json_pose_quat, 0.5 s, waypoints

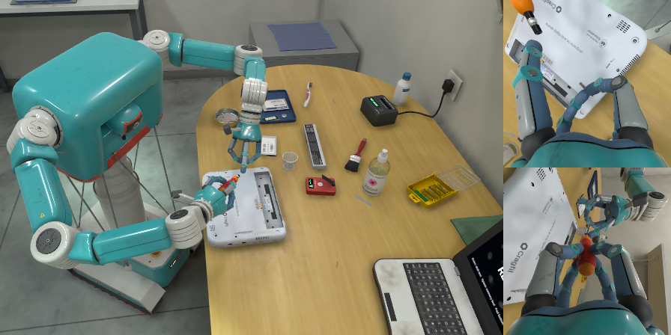R 558 -122 890, -3 96 -29, 70 23 68, 17, tips 0 -16 122, 14 0 122, 0 14 122, -16 0 122. L 529 33 834, 9 -49 -87, -91 -39 12, 0, tips 0 7 111, 79 0 120, 0 -6 111, -79 0 120. Base. Camera 921 -764 1674, -30 65 -69, 90 44 3
{"right": {"position": [0.558, -0.122, 0.890], "rotation": [0.234, -0.295, -0.748, -0.547], "gripper": 0.017, "thumb": [0.000, -0.016, 0.122], "index": [0.014, 0.000, 0.122], "middle": [0.000, 0.014, 0.122], "ring": [-0.016, 0.000, 0.122]}, "left": {"position": [0.529, 0.033, 0.834], "rotation": [0.186, 0.816, -0.519, 0.175], "gripper": 0.000, "thumb": [0.000, 0.007, 0.111], "index": [0.079, 0.000, 0.120], "middle": [0.000, -0.006, 0.111], "ring": [-0.079, 0.000, 0.120]}, "base": [0.000, 0.000, 0.000]}

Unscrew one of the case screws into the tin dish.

{"right": {"gripper": 0.002, "thumb": [0.000, 0.007, 0.107], "index": [-0.017, 0.008, 0.100], "middle": [0.005, -0.021, 0.093], "ring": [0.014, 0.010, 0.101]}, "left": {"position": [0.551, 0.031, 0.836], "rotation": [0.233, 0.682, -0.650, 0.240], "thumb": [0.000, 0.002, 0.108], "middle": [0.000, 0.000, 0.108]}}
